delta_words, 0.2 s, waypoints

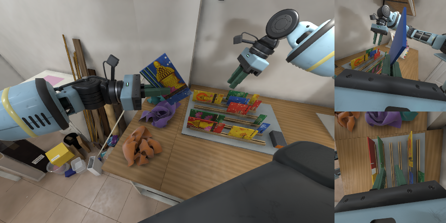R 264 290 429, -34 94 0, 13 5 99, 26. L -4 227 300, 99 4 14, 14 0 -99, 3. Base. Camera 506, 0 73 68, 100 0 0

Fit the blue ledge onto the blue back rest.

R right 38 down 27 away 24 cw 3 tipright 8 L right 0 tipaway 0 close 3 B500500500
